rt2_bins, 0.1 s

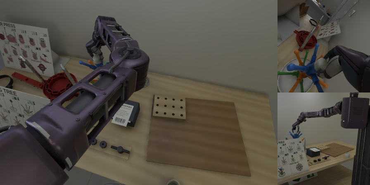R 485 -514 266, -2 -1 -100, 96 27 -2, 22, tips 12 15 104, 12 64 105, 5 37 59, -8 34 53, -18 33 48. Base. Camera -45 -307 747, 44 -36 -83, -69 -72 -5

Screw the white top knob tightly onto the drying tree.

0 128 128 128 129 127 144 235 128 128 128 128 128 128 128 128 128 128 128 128 128 128 128 128 128 128
